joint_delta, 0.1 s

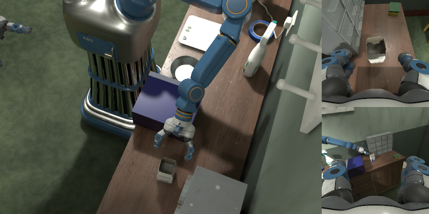R joints 28 25 6 120 74 70 -47, 453 -129 1185, 33 94 -7, 92 -34 -20, 115, tips 0 -72 116, 15 70 117, -15 70 117. L joints -91 -64 -114 108 43 -22 -34, 513 463 956, 78 3 -62, 4 -100 0, 91, tips 0 57 116, 15 -56 118, -15 -56 118. Torso joints 264. Camera 886 531 2117, -40 -13 -91, -36 93 2

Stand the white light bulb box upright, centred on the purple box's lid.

L455468471454497481498495t500495500i500503500m500504500
